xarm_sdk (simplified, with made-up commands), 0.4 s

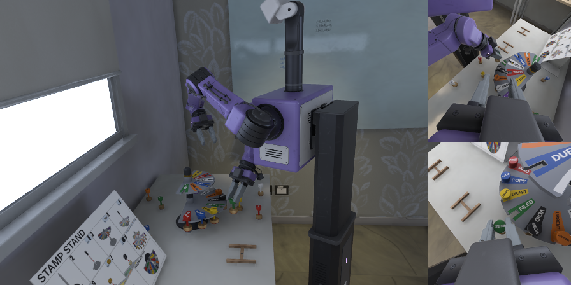R 224 166 121, 9 65 -76, 99 -15 -1, 26. L 413 59 302, -65 41 -64, 53 85 0, 43. Base. Camera -434 1085 730, 59 -74 -31, -79 -60 -7
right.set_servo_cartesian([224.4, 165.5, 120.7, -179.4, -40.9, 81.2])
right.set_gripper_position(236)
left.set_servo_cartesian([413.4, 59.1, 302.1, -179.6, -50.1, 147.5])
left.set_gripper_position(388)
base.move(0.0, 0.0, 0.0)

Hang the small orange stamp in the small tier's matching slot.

right.set_servo_cartesian([223.7, 174.1, 121.0, -180.0, -41.1, 77.4])
right.set_gripper_position(1)
left.set_servo_cartesian([468.3, 59.3, 292.2, -180.9, -55.2, 202.6])
